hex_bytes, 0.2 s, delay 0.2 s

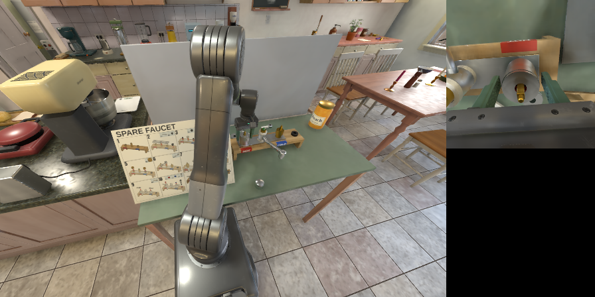R 116 541 615, 0 100 0, -97 0 -25, 66. Base. Head -14 46. Camera 662, 0 72 70, 100 0 0

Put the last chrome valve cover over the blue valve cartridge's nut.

7FE803661800800800676800800800800800
